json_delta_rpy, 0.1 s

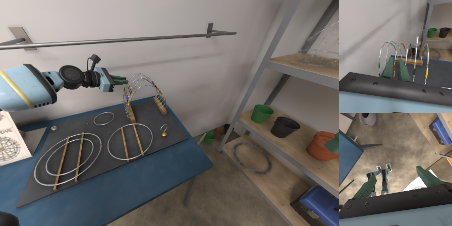R 383 -355 275, -1 0 -100, -1 -100 0, 110. L 724 307 224, 76 -55 -35, -65 -66 -37, 13. Base. Head 7 40. Camera 216 11 466, 76 10 -64, 13 -99 0

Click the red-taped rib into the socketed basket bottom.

{"left": {"position": {"x": 9.5, "y": -6.4, "z": -5.3}}}
